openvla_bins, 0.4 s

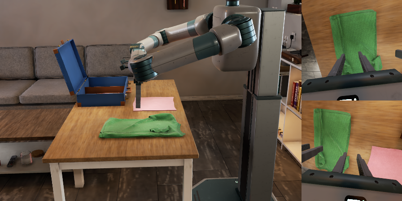R -69 -30 1904, 3 100 6, -1 -5 100, 40. L -66 23 1735, -2 99 14, -3 -14 99, 53. Base. Camera 701, -2 -95 -32

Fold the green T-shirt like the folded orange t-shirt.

65 132 121 149 127 128 85 171 114 169 138 130 124 117 128 128 128
